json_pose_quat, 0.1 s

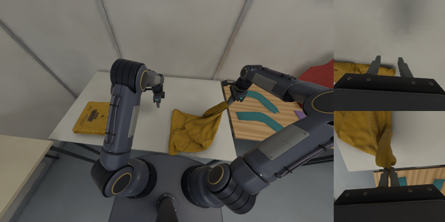R 520 -345 239, 0 0 -100, 100 -1 0, 5. L 543 116 141, 0 1 -100, 100 0 0, 45. Base. Head 6 56. Camera 45 6 795, 55 6 -83, 10 -100 0
{"right": {"position": [0.520, -0.345, 0.239], "rotation": [0.001, -0.711, -0.703, 0.002], "gripper": 0.005}, "left": {"position": [0.543, 0.116, 0.141], "rotation": [0.004, -0.709, -0.705, -0.002], "gripper": 0.045}, "base": [0.000, 0.000, 0.000], "head": [0.099, 0.979]}

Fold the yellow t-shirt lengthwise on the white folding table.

{"right": {"gripper": 0.000}, "left": {"position": [0.548, 0.069, 0.129], "rotation": [0.002, -0.709, -0.705, -0.001]}}
